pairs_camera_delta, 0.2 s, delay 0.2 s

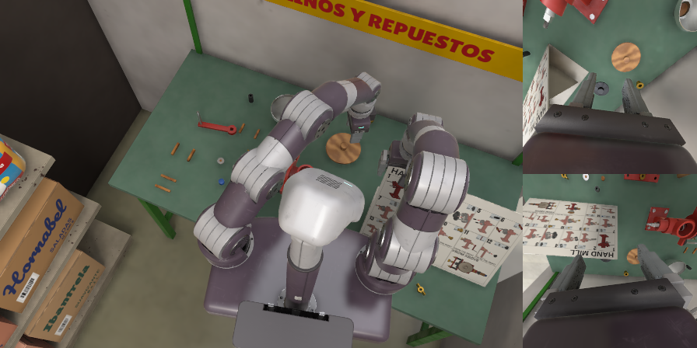R 358 -5 1227, 4 40 91, -98 -14 11, 94. L 272 -127 1416, 4 40 91, -9 -91 41, 48. Base. Camera 1515, -4 -41 -91

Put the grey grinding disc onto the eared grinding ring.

R: position x=+2 y=+1 z=+0 rotation rx=+0.0 ry=-0.1 rz=+0.0 | L: position x=+2 y=+1 z=+0 rotation rx=+0.0 ry=-0.1 rz=+0.0 | base forward=+23 left=-110 turn_left=+0.0
